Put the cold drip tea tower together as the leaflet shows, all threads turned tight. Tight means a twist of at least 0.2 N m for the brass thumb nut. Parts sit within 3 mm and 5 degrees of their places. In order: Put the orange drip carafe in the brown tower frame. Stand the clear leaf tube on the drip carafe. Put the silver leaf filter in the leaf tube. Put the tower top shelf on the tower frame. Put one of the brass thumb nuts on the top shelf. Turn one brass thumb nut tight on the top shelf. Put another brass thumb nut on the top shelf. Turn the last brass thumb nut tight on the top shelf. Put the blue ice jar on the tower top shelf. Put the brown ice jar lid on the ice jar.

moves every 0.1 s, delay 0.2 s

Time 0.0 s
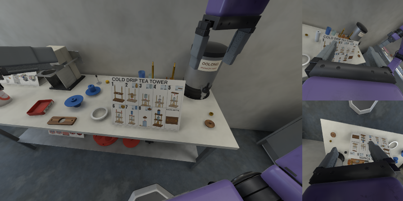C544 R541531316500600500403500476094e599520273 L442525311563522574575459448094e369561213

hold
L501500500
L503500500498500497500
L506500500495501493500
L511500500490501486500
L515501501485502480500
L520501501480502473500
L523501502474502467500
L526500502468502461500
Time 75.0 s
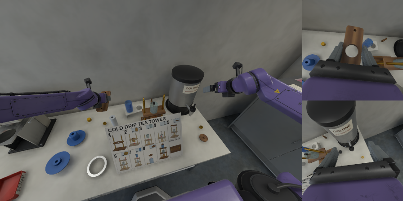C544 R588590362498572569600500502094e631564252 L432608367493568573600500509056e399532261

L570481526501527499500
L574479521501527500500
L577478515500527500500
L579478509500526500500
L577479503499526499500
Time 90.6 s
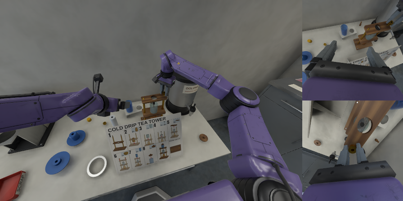C544 R523608375500600500420500560024e582566317 L462587335514571569598500481094e396522243

Re498479496
hold
hold
hold
hold
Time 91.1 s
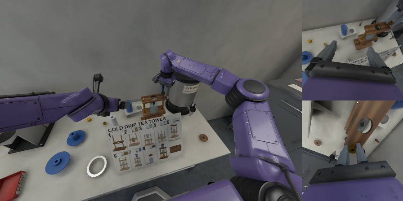C544 R523608375500600500420500560024e582558316 L462587335514571569598500481094e396522243

R500500500
R500503500
R500505500501504500500
R500505500500523500500
R500504500500546500500
R500502500500564500500
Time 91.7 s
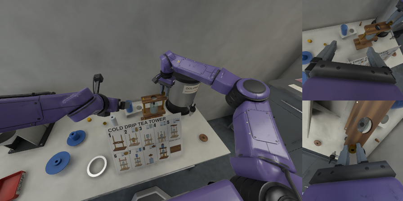C544 R523609375500600500421500561024e582558316 L462588335514571569598500481094e396522243

R500500500500574500500
R500499499500578500500
R500499499500579500500
R500499499500580500500
R500499499500580500500e500510502
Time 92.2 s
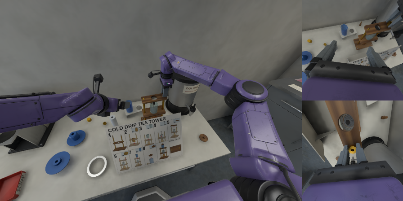C544 R523610375500600500492500600023e582559316 L462588335514571569598500481094e396522243

R500499499500580500500
R499499499500580500500
R499499499500580500500
R499499499500580500500
R499499499500580500500
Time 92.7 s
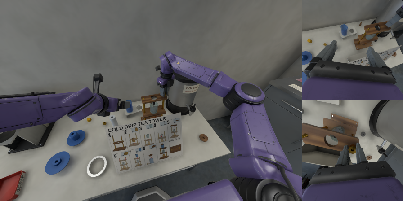C544 R523609375500600500582500557023e582562316 L462587335514571569598500481094e396522243

R499499499500580500500
R499499499500580500500e499513502
R499499499500580501500
R499499499500580501500
R499499499500580501500
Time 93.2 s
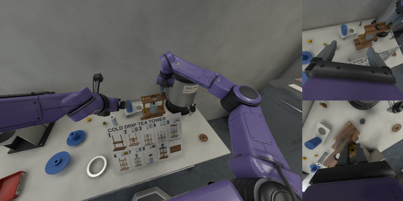C544 R523609375500600500590500457023e582565317 L462587335514571569598500481094e396522243

R499499499500580500500
R499499499500580500500
R499499499500580500500
R499499499500580500500
R499499500500580500500
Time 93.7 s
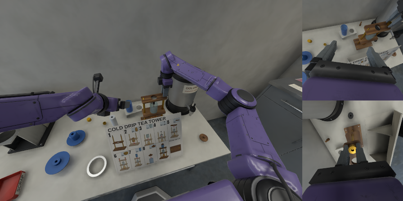C544 R523609375500600500508500400023e582570318 L462587335514571569598500481094e396522243

R499499500501580500500
R499499500501580500500e496516501 Le500499500
R499499500501576500500
R499499500501557500500
R499499500500535501500
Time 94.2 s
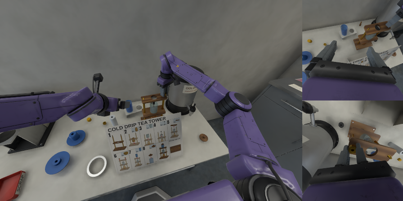C544 R523609375500600500418500443023e581574318 L462587335514571569598500481094e396522243

hold
hold
hold
hold
R499499500500500500512
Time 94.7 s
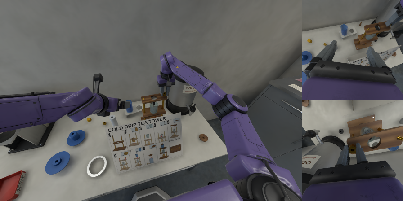C544 R523609375500600500402500479023e580578318 L462587335514571569598500481094e396522243

hold
hold
hold
R501500500500496500500
R501500500500477500500
R500500500500454500500
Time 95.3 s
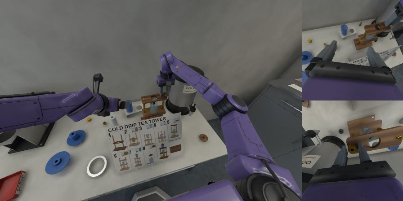C544 R523609375500600500402500480035e580578318 L462587335514571569598500481094e396522243

R500500500500435500500
R500500500500425500500
R500499500500422500500
R500499500500421500500
R500499500500421501500
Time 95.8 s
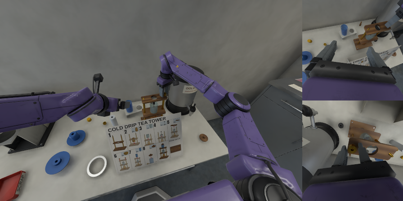C544 R523609375500600500427500431035e581575318 L462587335514571569598500481094e396522243

R500499500500420500500
R500500500500420500500
R500499500500420500500
R500500499500420500500
R500499499500420500500e501492499
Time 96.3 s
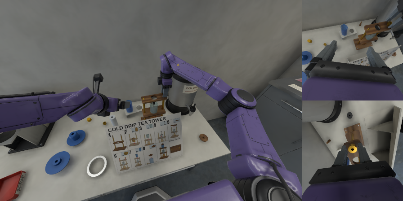C544 R523609375500600500522500403035e582569318 L462587335514571569598500481094e396522243

R500499499500420500500
R500500500500420500500
R500500500500420500500
R500500500500420500500
R500499500500420500500
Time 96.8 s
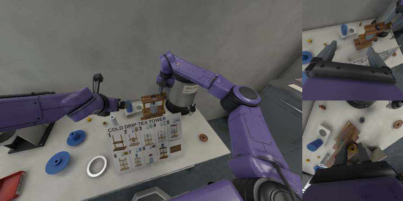C544 R523609375500600500596500470035e582566317 L462587335514571569598500481094e396522243

R500499500500420500500
R500499500500420500500
R500500500500420500500
R500500500500420500500e500494499
R500500500500420500500
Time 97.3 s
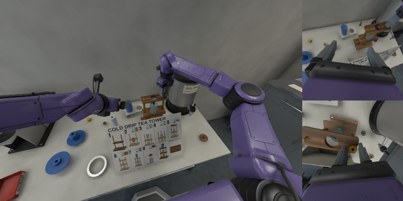C544 R523609375500600500573500568035e582562316 L462587335514571569598500481094e396522243

R500499500500420500500
R501499500500420500500
R500499500500420500500
R500500500500424500500
R500500500500443500500
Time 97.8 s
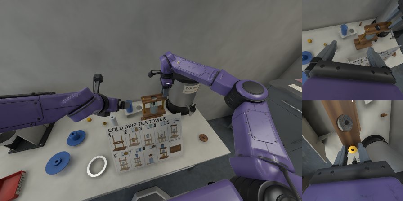C544 R523609375500600500478500598035e582559316 L462588335514571569598500481094e396522243

hold
hold
R500499500500495500465
hold
hold
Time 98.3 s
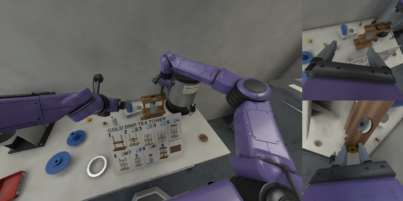C544 R523609375500600500421500561035e582557315 L462588335514571569598500481094e396522243

hold
R500499500500504500500
R500499500500523500500
R500499500500546500500e500507502
R500499500500564500500
R500500500500574500500
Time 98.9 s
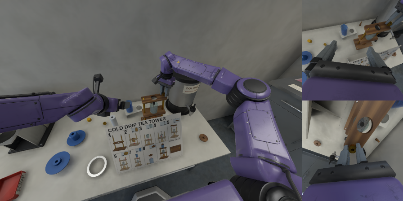C544 R523609375500600500423500563023e582557315 L462588335514571569598500481094e396522243

R500500500500577500500
R500500499500579500500
R500500499500580500500
R500499499500580500500
R500499499500580500500
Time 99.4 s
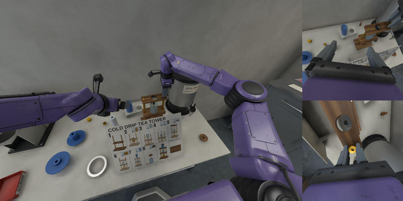C544 R523609375500600500502500600023e582560316 L462587335514571569598500481094e396522243

R500499499500579501500e501511502
R500500499500579501500
R500500499500579501500
R500500499500580500500
R500500499500580500500
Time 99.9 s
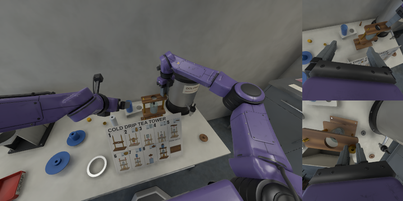C544 R523609375500600500587500549023e582563316 L462587335514571569598500481094e396522243

R499500499500580500500
R499500499500580500500
R499500499500579500500e500512501
R499500499500579500500
R499500499500579501500
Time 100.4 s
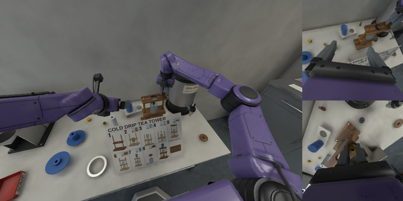C544 R523609375500600500586500449023e582566317 L462587335514571569598500481094e396522243

R499500499500580501500
R499500499500580500500
R499500499500580500500e497516502
R499500499500579500500
R499500499500579500500
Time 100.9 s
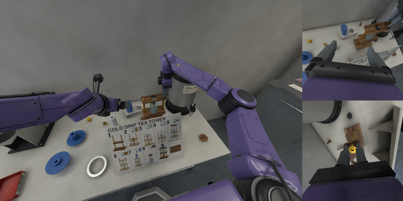C544 R523609375500600500500500400023e582570318 L462587335514571569598500481094e396522243

R499500499500579500500
R499500500501576500500
R499500500501557500500
hold
R499500500500515500500
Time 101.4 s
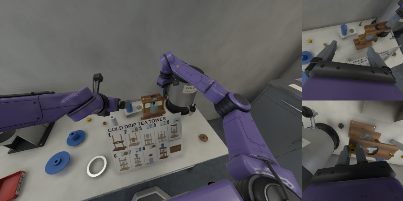C544 R523609375500600500414500449023e580576318 L462587335514571569598500481094e396522243

hold
hold
hold
R499499500500500500512
hold
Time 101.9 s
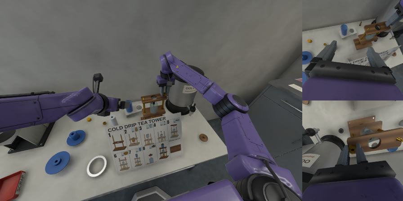C544 R523609375500600500403500476023e580577318 L462587335514571569598500481094e396522243

hold
hold
hold
hold
R501500500500496500500
R501500500500477500500
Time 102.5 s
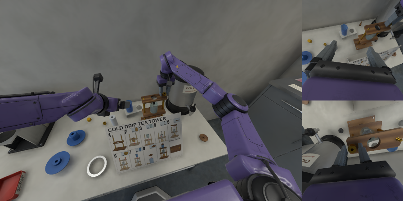C544 R523609375500600500403500476035e580577318 L463587335514571569598500481094e396522243

R500500500500454500500
R500500500500436500500
R500500499500426500500
R500500500500422500500
R501500500500421500500
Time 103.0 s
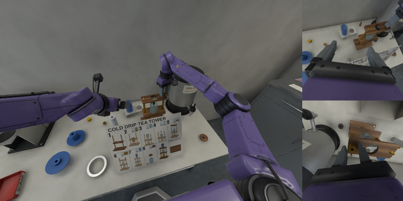C544 R523609375500600500423500436035e580575318 L462587335514571569598500481094e396522243

R501500500500420500500
R500500500500420500500
R500500499500420500500
R500500500500420500500
R500499500500420500500
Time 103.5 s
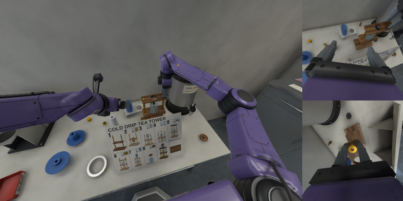C544 R523609375500600500516500401035e582570318 L462587335514571569598500481094e396522243

R500499500500420500500e502492498
R500499500500420500500
R500500500500420500500
R500500500500420500500 L500500500
R500500500500420500500
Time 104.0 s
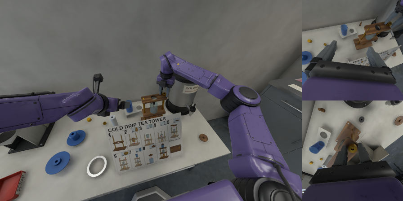C544 R523609375500600500593500464035e582566317 L462587335514571569598500481094e396522243

R500499500500420500500
R500500500500420500500
R500500500500420500500
R500500499500420500500e500494499
R500499500500420500500
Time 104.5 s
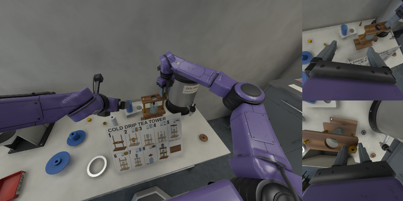C544 R523610375500600500578500563035e582562317 L462588335514571569598500481094e396522243

R500500500500420500500
R500500500500420500500
R500500500500420500500
R500499499500420500500
R500499500500424500500
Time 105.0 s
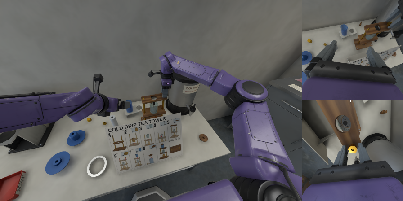C544 R523610375500600500485500599035e582560316 L462587335514571569598500481094e396522243

R500499500500444500500
R500500500500466500500
hold
R500500500500495500465
hold
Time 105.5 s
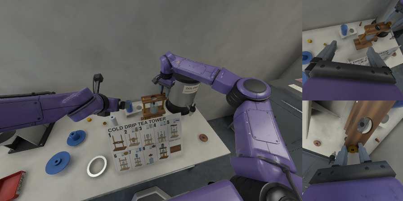C544 R523610375500600500419500559035e582557315 L462587335514571569598500481094e396522243

hold
hold
R500500500500504500500
R500500500500523500500
R500500500500546500500e500507502
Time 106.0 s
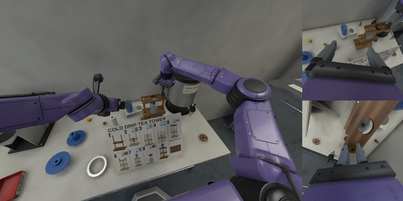C544 R523610375500600500418500557023e582557315 L462587335514571569598500481094e396522243

R500500500500565500500
R500500500500574500500
R500500500500578500500
R500500500500579500500
R500500499500580500500
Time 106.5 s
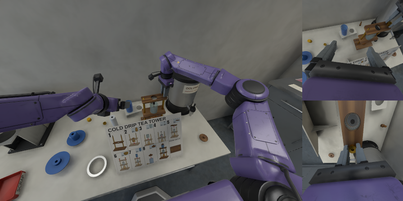C544 R523609375500600500469500595023e582558316 L462587335514571569598500481094e396522243

R500500499500580500500
R500500499500580501500e502511502
R500500499500580501500
R500500499500580501500
R500500499500580500500
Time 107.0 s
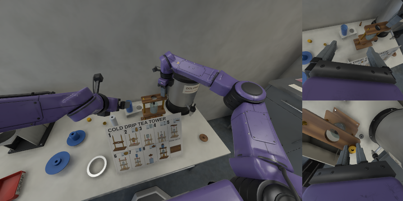C544 R523609375500600500566500575023e582561316 L462587335514571569598500481094e396522243

R500500499500580500500
R500500498500580500500
R499500498500580501500
R499500498500580501500e499513503
R499500498500580501500
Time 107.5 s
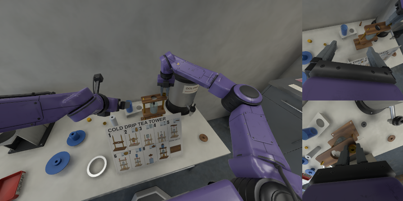C544 R523610375500600500598500480023e582565317 L462588335514571569598500481094e396522243

R499500498500580501500
R499500499500580501500
R499500499500580501500
R499500499500580501500
R499500499500579501500
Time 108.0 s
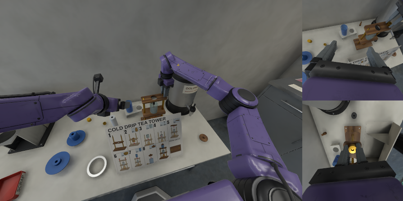C544 R523610375500600500532500405023e582569317 L462588335514571569598500481094e396522243

R499500499500579500500
R499500499500580500500e497516502
R499500499500580500500
R499500500500576500500
R499500500500557501500
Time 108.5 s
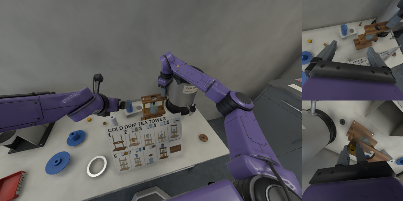C544 R523610375500600500434500424023e581573318 L462587335514571569598500481094e396522243

hold
hold
hold
hold
R499500500500501500500
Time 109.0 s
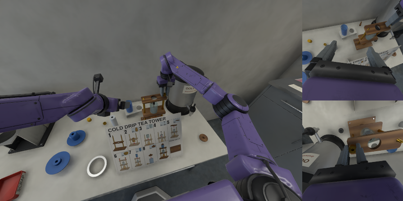C544 R523610375500600500403500474023e580577318 L462588335514571569598500481094e396522243

hold
hold
R499500500500500500512
hold
R500500500500496500500
R500500500500477500500
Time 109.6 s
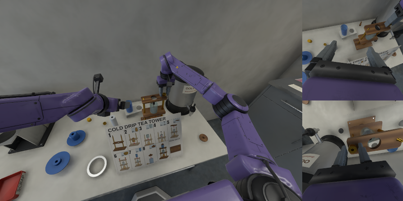C544 R523610375500600500403500475035e580577318 L462588335514571569598500481094e396522243

R501499500500454500500
R500499500500435500500
R500500500500426500500
R500500500500422500500
R500500500500421500500
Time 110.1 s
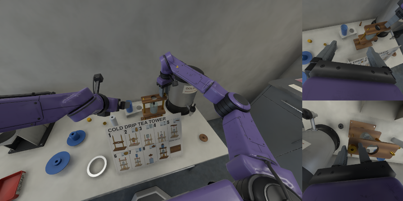C544 R523610375500600500423500436035e581575318 L462588335514571569598500481094e396522243

R501500500500420500500
R500499500500420500500
R500500499500420500500
R500500499500420500500
R500500500500420500500
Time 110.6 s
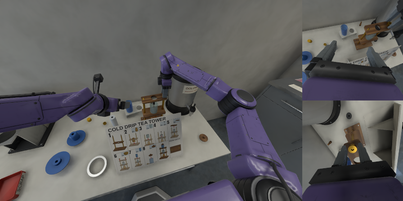C544 R523610375500600500516500401035e582570318 L462588335514571569598500481094e396522243

R500500500500420500500e500491499
R500499500500420500500
R500499500500420500500
R500499500500420500500
R500500500500420500500
